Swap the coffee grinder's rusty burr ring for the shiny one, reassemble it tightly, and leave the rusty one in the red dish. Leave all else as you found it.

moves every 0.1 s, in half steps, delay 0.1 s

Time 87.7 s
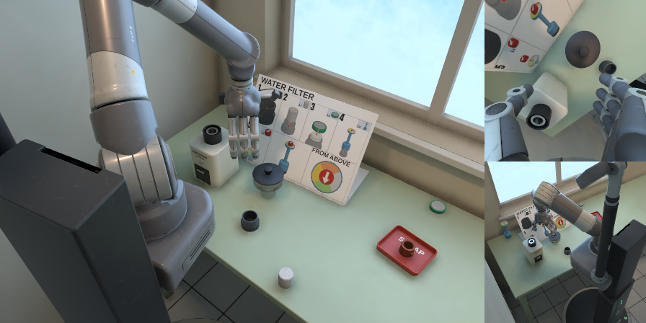C542 R498698489500600500509500400121t500427676i530570678m500570678r470570678e437562451

R564560462500444500500t500504500i500498500m500498500r500498500
R536558478499468498500t500514500i500494500m500494500r500494500
R514542492t500500499i500502500m500501500r500501500
R501520497502498499500
R499504498
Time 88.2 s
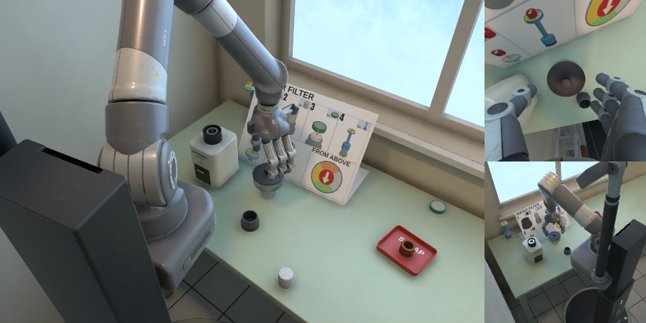C542 R513712480500600499549500413107t500435677i530564678m500565679r470564679e457565455

hold
hold
hold
R500502500
R502516499
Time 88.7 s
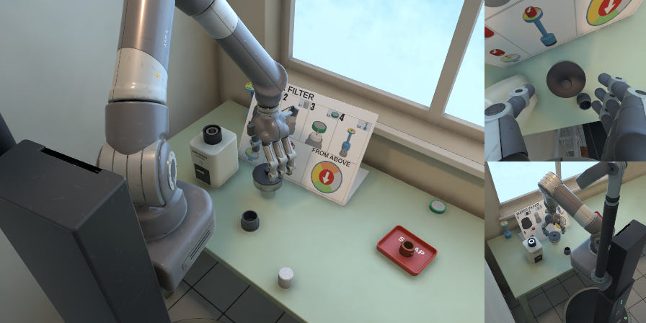C542 R513712480500600500550500413115t500430676i530568678m500568679r470568679e457565455

R501530497
R501542497
R502546499
R500548500
R500546500
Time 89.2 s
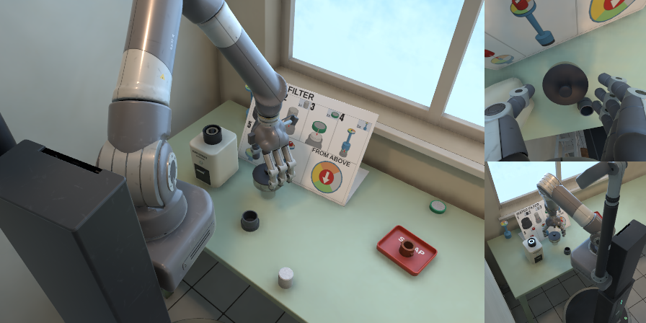C542 R513721479500600500550500413115t500430676i530569678m500568679r470568679e461571459

R500538500
R500530500
R500516500
hold
hold
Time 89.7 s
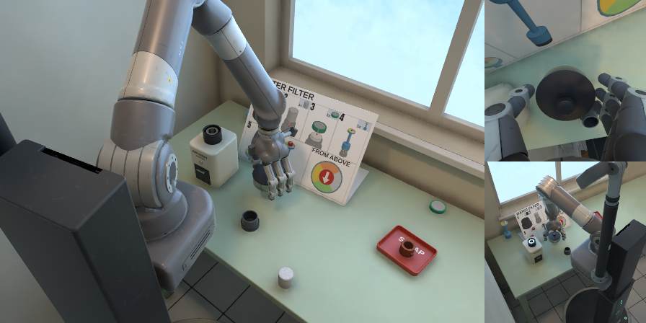C542 R513731479500600500550500413115t500430676i530569678m500568679r470568679e465577462

Rt500505500i500496499m500497499r500497499
Ri500496500
Rt500505500i500495500m500496500r500496500
Rt500503500i500494500m500495500r500495500
Rt500502500m500494500r500494500
Rt500502500i500495500
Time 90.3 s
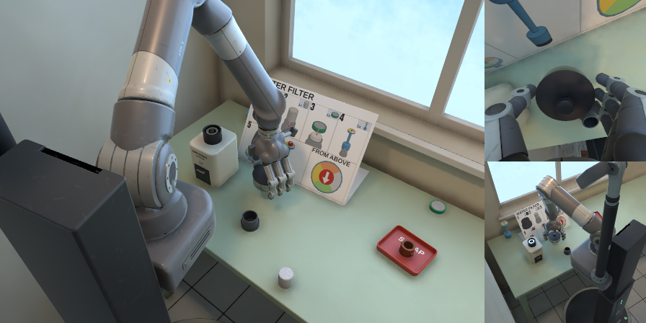C542 R513731479500600500550500413107t500434676i530563678m500564678r470564678e465577462

Rt500503500i500494500m500495500r500495500
Rt500504500m500495500r500495500
Rt500504500i500495500m500495500r500495500
Rt500504500i500495500m500495500r500495500
Rt500504500i500495500m500495500r500495500
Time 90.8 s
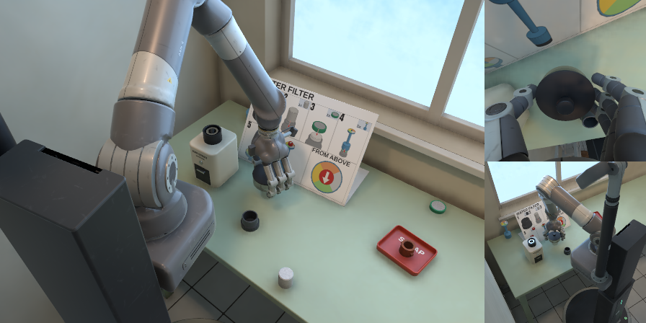C542 R513731479500600500550500413096t500437676i530556678m500557678r470556678e465577462

Rt500504500i500495500m500495500r500495500
Rt500500501i500495500m500499500r500495500
Ri500495500r500495500
Ri500495500r500495500
Ri500495500r500495500
